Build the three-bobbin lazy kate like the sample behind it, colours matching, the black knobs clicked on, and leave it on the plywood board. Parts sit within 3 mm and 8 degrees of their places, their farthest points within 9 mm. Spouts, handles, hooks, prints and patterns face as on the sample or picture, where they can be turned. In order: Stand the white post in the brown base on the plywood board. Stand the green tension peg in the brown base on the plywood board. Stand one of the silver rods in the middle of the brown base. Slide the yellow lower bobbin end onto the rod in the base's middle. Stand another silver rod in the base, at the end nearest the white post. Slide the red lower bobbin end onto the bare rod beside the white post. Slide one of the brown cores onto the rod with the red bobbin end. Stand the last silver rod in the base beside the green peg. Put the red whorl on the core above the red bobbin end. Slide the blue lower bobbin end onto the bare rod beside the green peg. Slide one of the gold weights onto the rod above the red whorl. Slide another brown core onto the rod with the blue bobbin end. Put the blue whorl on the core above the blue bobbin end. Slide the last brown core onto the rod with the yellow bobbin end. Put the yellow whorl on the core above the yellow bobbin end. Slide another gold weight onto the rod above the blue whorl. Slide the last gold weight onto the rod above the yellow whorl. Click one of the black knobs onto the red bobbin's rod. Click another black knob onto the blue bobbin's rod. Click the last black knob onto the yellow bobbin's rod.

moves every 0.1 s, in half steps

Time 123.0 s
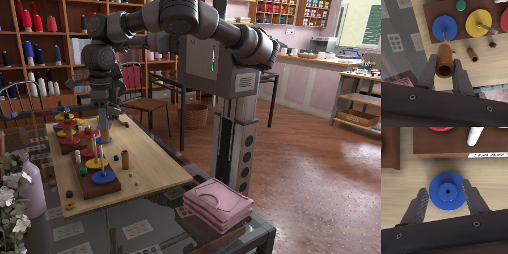C521 R400620540467589468431500573056e393524608 L433577450500600500486500599025e492489440

hold
L492502497
L485506494
L481512493500502500500
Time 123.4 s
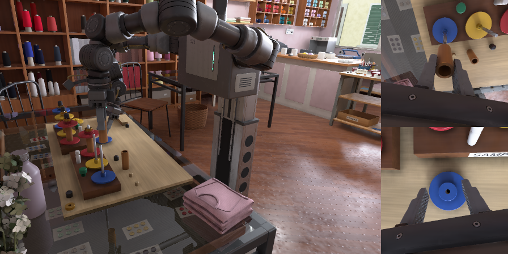C521 R400620540467589468431500573056e393524608 L432578450500600500486500599025e491490441

L482520495
L488528498
L494538499
L500552500
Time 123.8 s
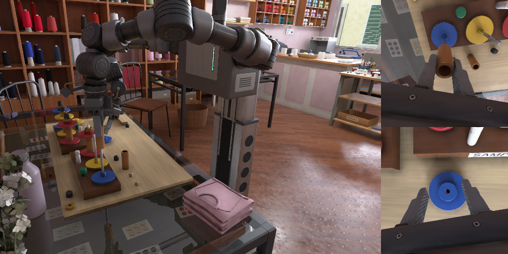C521 R400620540467589468431500573056e393524608 L429585449500600500487500599025e488494442

L500566498
L500574498
L500574500
L500566500
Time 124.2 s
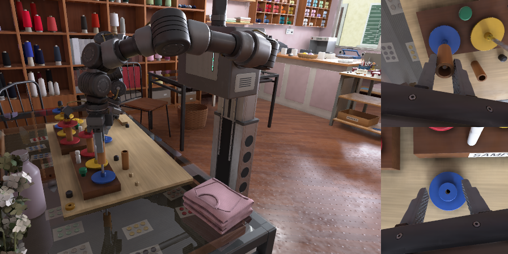C521 R400620540467589468431500573056e393524608 L429599449501600500487500599025e486504442

L500558500
L500544500
L500534502
L500524500
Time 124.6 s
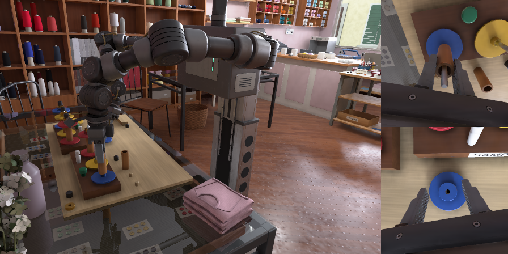C521 R400620540467589468431500573056e393524608 L429608449500600500487500599025e485511442

L502524500
L502524500
L500524500
L500520500500500500500
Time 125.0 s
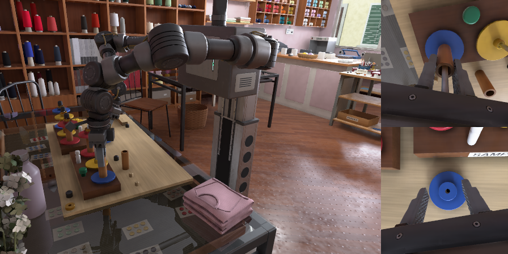C521 R400619540466589468431500573056e393524608 L429610449500600500486500599025e485513442

hold
hold
hold
R498518500500500502500 L500506500
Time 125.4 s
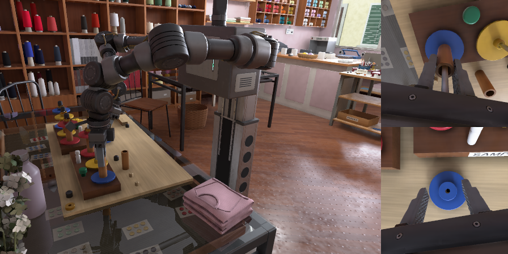C521 R400620540466588468431500573056e393524608 L429610449500600500486500599025e485513442

R498534502 L500502500
R500544502e500528502 L500500500
R500540500
R500524500
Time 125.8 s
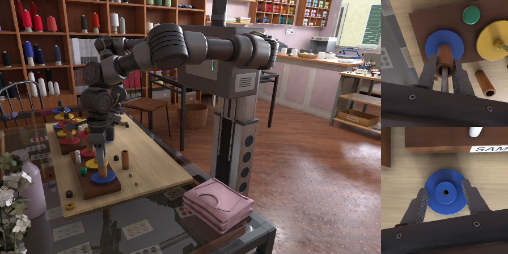C521 R400628540466588468431500573056e393530608 L429610449500600500486500599025e485513442

hold
R500500500
R500500500500500500460 L500500500500500500515
R500500500500500500460
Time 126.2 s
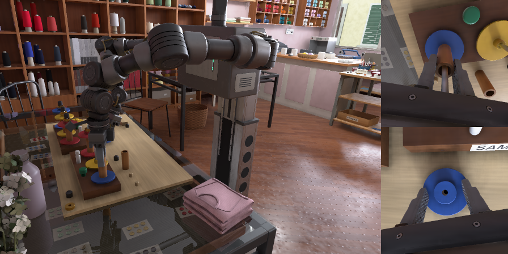C521 R400628541466588468431500573056e393531608 L429610449500600500487500599026e485513442

R500500500500500500460
hold
R500500500500500500460
R500498500500500500490
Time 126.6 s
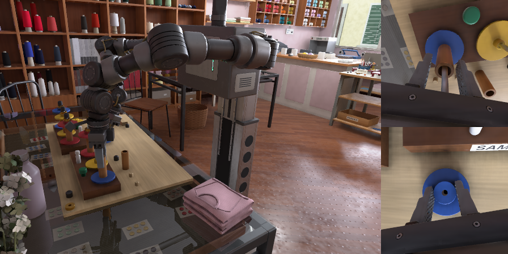C521 R400628541466588468431500573035e393531608 L429610449500600500487500599040e485513442

R500496500500500500490 L502496500
R500484500500500500490 L502482500
R502470498 L500462500
R508456487 L500434500
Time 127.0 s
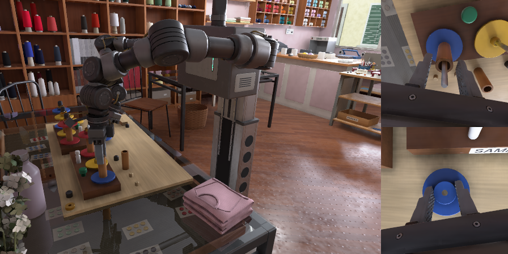C521 R400624540466588468431500573035e393529608 L429605449500600500487500599040e485511442

R514444474 L502416500
R523432455 L502420498
R529422440500496500500e495430408 L505432497
R533420428502494500500 L520446487e520454487
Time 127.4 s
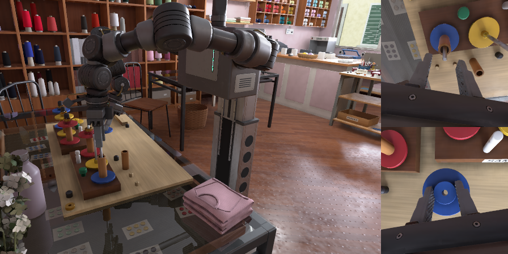C521 R405611531466588467430500571035e392519597 L430591449500600500487500599040e488500441

R534422424502492500500 L540454476500498500506
R534424418500492500500 L562454463500490500500
R537430416500490500500 L582458454500482500500
R533434412500490500500 L591458447500478500500
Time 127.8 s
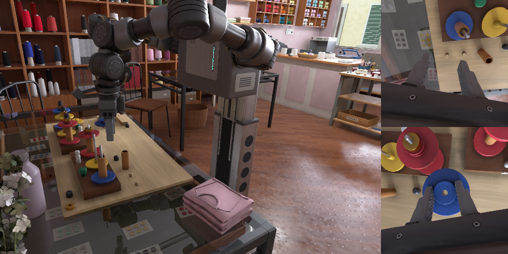C521 R411596515469588465426500567035e395505578 L443581441499600499479501598046e498492431

R532440408500490500500 L595462445502478498500
R532448404500492500500 L593466445502478498500
R531456399500490500500 L595470447500478498500
R528466395500490500500e540476423 L590468451500480500500
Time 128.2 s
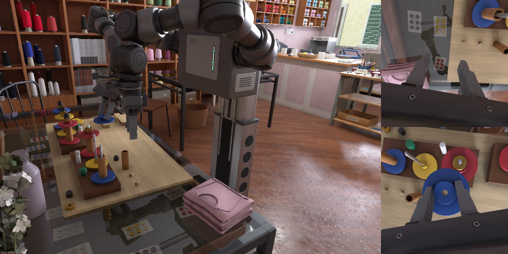C521 R417586495471589464422500562035e402497563 L462575430500600500464500593046e516487418

R526472393498490500500 L583462456500480500500e586472466
R524480390498490502500 L562466467500486498500e565464483
R522486390498490502500 L542472478500492498500e541464498
R520492390500490500500 L518484490e520476503
